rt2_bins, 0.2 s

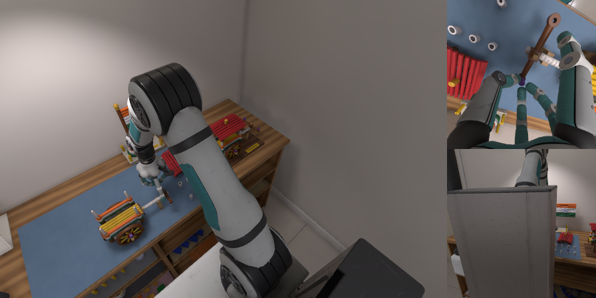R 579 19 118, 2 -1 -100, 50 86 1, 15, tips 0 -15 147, 91 -29 145, 9 13 146, -8 12 147, -90 -29 144. Base. Camera 3 136 887, 51 -43 -74, -65 -76 0

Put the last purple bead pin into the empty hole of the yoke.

0 128 128 128 128 128 128 224 128 128 128 137 125 123 128 128 128 128 128 128 119 125 123 128 128 128
